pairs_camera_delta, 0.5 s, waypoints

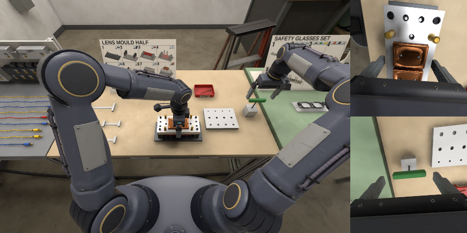R 418 -98 689, 0 57 82, -100 0 0, 110. L 15 41 682, 0 57 82, -1 -82 57, 106. Base. Head 0 55. Camera 656, 0 -57 -82

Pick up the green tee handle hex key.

R: position x=-1 y=+26 z=+37 rotation rx=-0.1 ry=-0.3 rz=-0.4 grip=+1 | L: position x=-8 y=-33 z=-49 rotation rx=+0.0 ry=+0.0 rz=+0.0
